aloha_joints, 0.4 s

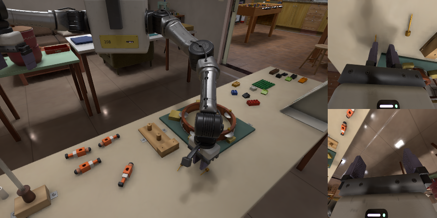R joints 106 50 -93 103 102 -97 54, 512 -259 352, 0 0 -100, 0 -100 0, 94. L joints 78 31 -103 40 98 -69 -42, 677 381 50, 0 0 -100, -78 -62 0, 24. Torso joints 311. Base. Camera 1088 254 574, -82 -1 -58, -1 100 0
[1.364, 0.538, -1.806, 0.705, 1.717, -1.213, -0.740, 0.25, 1.845, 0.868, -1.617, 1.796, 1.780, -1.690, 0.936, 1.00, 0.311, 0.000, 0.000, 0.000]

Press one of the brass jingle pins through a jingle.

[1.347, 0.575, -1.778, 0.658, 1.720, -1.227, -0.827, 0.17, 1.845, 0.869, -1.617, 1.794, 1.779, -1.691, 0.934, 1.00, 0.311, 0.000, 0.000, 0.000]
